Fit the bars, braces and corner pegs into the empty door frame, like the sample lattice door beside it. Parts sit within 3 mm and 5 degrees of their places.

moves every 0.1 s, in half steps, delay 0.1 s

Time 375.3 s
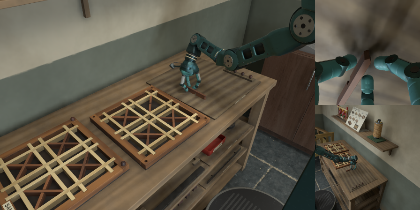C536 R542675528511599502575490565027t500474652i517510653m483510653e581611481

R500486500
R500482500
R500478500
R501474499
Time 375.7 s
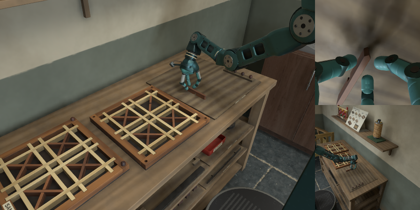C536 R542672528511599502576490565027t500474652i517510653m483510653e581611480

R501472499
R500472500
R500482500
hold
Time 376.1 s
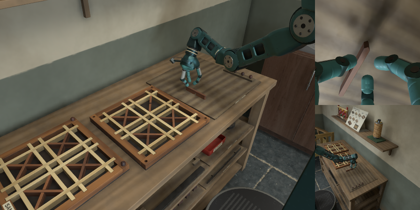C536 R543667528511599502575490565027t500474652i517510653m483510653e581611480

hold
hold
R501498499497512503500t500497500i508504500m492504500
R504496496496524507500
R510496490495540511500
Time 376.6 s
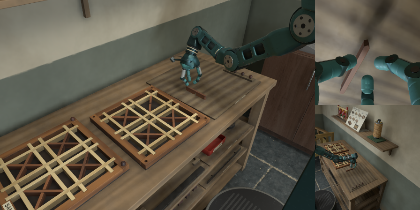C536 R543666528511599501577491563029t500474652i518510653m482510652e581611480

R512498487495550514500
R514498486495556517500
R514498486496556518500
R514500486499556518500
